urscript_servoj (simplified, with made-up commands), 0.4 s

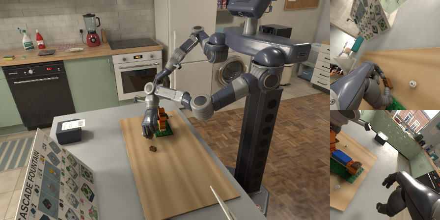R joints 88 102 -98 128 63 -52 58, 402 -300 132, 0 0 -100, 100 -8 0, 51, tips 15 14 124, 24 80 126, 6 79 125, -10 40 66, -21 39 59. L joints -10 70 -72 49 30 -109 99, 563 29 34, -16 12 -98, -61 -79 0, 15, tips 18 -25 107, 18 -66 109, 7 -43 67, -10 -40 59, -21 -40 54. Torso joints 566. Base. Camera 767 972 699, -25 -84 -47, -95 30 -3
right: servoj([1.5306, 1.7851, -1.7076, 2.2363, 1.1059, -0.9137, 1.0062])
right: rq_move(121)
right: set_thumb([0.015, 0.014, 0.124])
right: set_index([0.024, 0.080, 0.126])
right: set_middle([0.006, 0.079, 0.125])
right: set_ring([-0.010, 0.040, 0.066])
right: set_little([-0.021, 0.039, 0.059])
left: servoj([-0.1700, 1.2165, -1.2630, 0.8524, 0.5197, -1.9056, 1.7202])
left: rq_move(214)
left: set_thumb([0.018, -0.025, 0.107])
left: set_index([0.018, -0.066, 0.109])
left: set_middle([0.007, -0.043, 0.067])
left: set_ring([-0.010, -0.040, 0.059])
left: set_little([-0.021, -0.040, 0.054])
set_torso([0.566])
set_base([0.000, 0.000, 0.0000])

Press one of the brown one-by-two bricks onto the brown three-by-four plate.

right: set_thumb([0.015, 0.013, 0.124])
right: set_middle([0.006, 0.080, 0.125])
right: set_ring([-0.010, 0.040, 0.065])
left: servoj([-0.1603, 1.2230, -1.2637, 0.8753, 0.5198, -1.9152, 1.7060])
left: rq_move(253)
left: set_thumb([0.018, -0.035, 0.103])
left: set_index([0.019, -0.054, 0.103])
left: set_middle([0.007, -0.044, 0.063])
left: set_ring([-0.010, -0.041, 0.057])
left: set_little([-0.021, -0.041, 0.052])
set_base([0.000, 0.000, -0.0001])
